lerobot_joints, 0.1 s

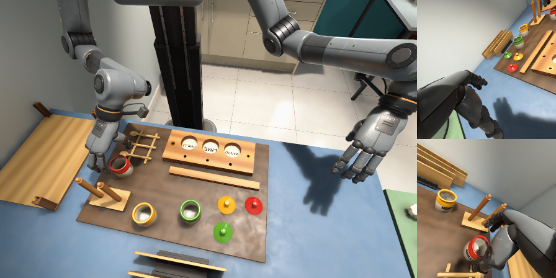R joints 13 18 -45 102 -15 -91 78, 518 -104 108, 0 0 -100, 86 -50 0, 77, tips 17 0 123, 28 93 125, 6 94 125, -13 40 66. L joints 14 32 31 86 51 -91 -49, 523 527 189, 0 1 -100, -87 49 0, 96, tips 17 13 122, 29 -106 123, 6 -107 125, -18 -107 121. Torso joints 814. Base. Camera 785 184 631, -55 -2 -83, -4 100 0
{"right_j1.pos": 12.8, "right_j2.pos": 17.6, "right_j3.pos": -44.8, "right_j4.pos": 102.3, "right_j5.pos": -14.8, "right_j6.pos": -90.8, "right_j7.pos": 77.8, "right_grip.pos": 80, "right_thumb_x.pos": 16.9, "right_thumb_y.pos": -0.1, "right_thumb_z.pos": 123.4, "right_index_x.pos": 27.8, "right_index_y.pos": 93.5, "right_index_z.pos": 124.8, "right_middle_x.pos": 5.6, "right_middle_y.pos": 93.8, "right_middle_z.pos": 124.6, "right_ring_x.pos": -13.1, "right_ring_y.pos": 39.8, "right_ring_z.pos": 66.3, "left_j1.pos": 14.4, "left_j2.pos": 32.2, "left_j3.pos": 30.6, "left_j4.pos": 85.8, "left_j5.pos": 50.8, "left_j6.pos": -90.9, "left_j7.pos": -49.0, "left_grip.pos": 100, "left_thumb_x.pos": 16.9, "left_thumb_y.pos": 12.7, "left_thumb_z.pos": 121.9, "left_index_x.pos": 29.1, "left_index_y.pos": -106.0, "left_index_z.pos": 123.5, "left_middle_x.pos": 5.6, "left_middle_y.pos": -106.9, "left_middle_z.pos": 124.6, "left_ring_x.pos": -18.0, "left_ring_y.pos": -107.0, "left_ring_z.pos": 121.0, "t1.pos": 814.3, "forward.pos": 0.0, "left.pos": 0.0, "turn_left.pos": 0.0}

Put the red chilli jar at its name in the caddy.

{"right_j1.pos": 12.0, "right_j2.pos": 18.2, "right_j3.pos": -44.8, "right_j4.pos": 101.7, "right_j5.pos": -15.0, "right_j6.pos": -89.4, "right_j7.pos": 78.1, "right_grip.pos": 81, "right_thumb_x.pos": 17.0, "right_thumb_y.pos": -0.2, "right_thumb_z.pos": 123.3, "right_index_x.pos": 27.8, "right_index_y.pos": 93.6, "right_index_z.pos": 124.8, "right_middle_x.pos": 5.6, "right_middle_y.pos": 93.6, "right_middle_z.pos": 124.6, "right_ring_x.pos": -12.9, "right_ring_y.pos": 39.8, "right_ring_z.pos": 67.1, "left_j1.pos": 14.5, "left_j2.pos": 32.3, "left_j3.pos": 30.6, "left_j4.pos": 85.6, "left_j5.pos": 50.8, "left_j6.pos": -90.8, "left_j7.pos": -49.1, "left_grip.pos": 100, "left_thumb_x.pos": 16.9, "left_thumb_y.pos": 12.7, "left_thumb_z.pos": 121.9, "left_index_x.pos": 29.1, "left_index_y.pos": -106.0, "left_index_z.pos": 123.5, "left_middle_x.pos": 5.6, "left_middle_y.pos": -106.9, "left_middle_z.pos": 124.6, "left_ring_x.pos": -18.0, "left_ring_y.pos": -107.0, "left_ring_z.pos": 121.0, "t1.pos": 814.4, "forward.pos": 0.0, "left.pos": 0.0, "turn_left.pos": 0.0}
